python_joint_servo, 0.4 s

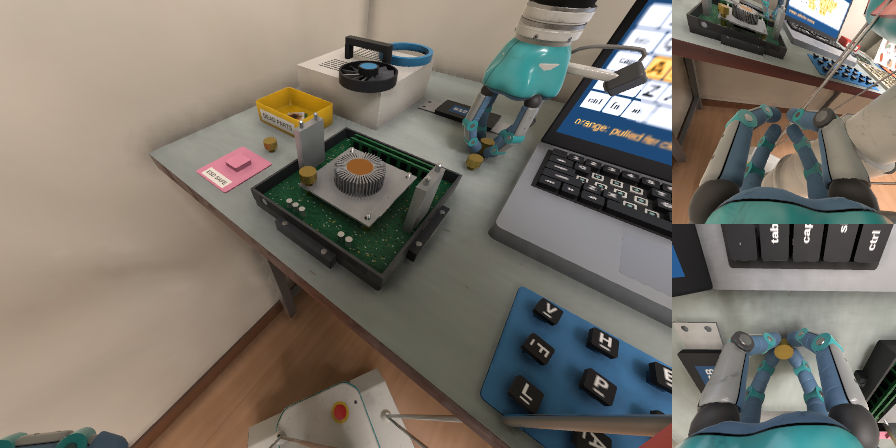R joints 65 79 -87 119 79 -63 -18, 367 -351 866, 0 1 -100, 27 96 1, 13, tips 0 -14 123, 14 0 123, 0 13 123, -13 0 123. L joints -16 55 -45 134 -84 23 -102, 169 99 872, 19 -95 -26, -33 -31 89, 13, tips 0 14 123, 13 0 124, 0 -13 124, -13 0 123. Torso joints 477. Base. Head -21 50. Camera 148 -28 1066, 60 -23 -77, -36 -93 0
right.servo_j([1.137, 1.378, -1.527, 2.076, 1.381, -1.105, -0.321])
right.gripper.move(0.013)
right.move_thumb(0.000, -0.014, 0.123)
right.move_index(0.014, 0.000, 0.123)
right.move_middle(0.000, 0.013, 0.123)
right.move_ring(-0.013, 0.000, 0.123)
left.servo_j([-0.282, 0.962, -0.779, 2.336, -1.460, 0.406, -1.783])
left.gripper.move(0.013)
left.move_thumb(0.000, 0.014, 0.123)
left.move_index(0.013, 0.000, 0.124)
left.move_middle(0.000, -0.013, 0.124)
left.move_ring(-0.013, 0.000, 0.123)
torso.move(0.477)
base.move(0.000, 0.000, 0.000)
head.move(-0.372, 0.873)

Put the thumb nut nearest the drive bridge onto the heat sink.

right.servo_j([1.198, 1.388, -1.502, 2.146, 1.419, -1.166, -0.558])
right.gripper.move(0.000)
right.move_thumb(0.000, -0.003, 0.117)
right.move_index(-0.003, 0.000, 0.114)
right.move_middle(0.000, -0.003, 0.114)
right.move_ring(0.004, 0.000, 0.114)
left.move_index(0.014, 0.000, 0.124)
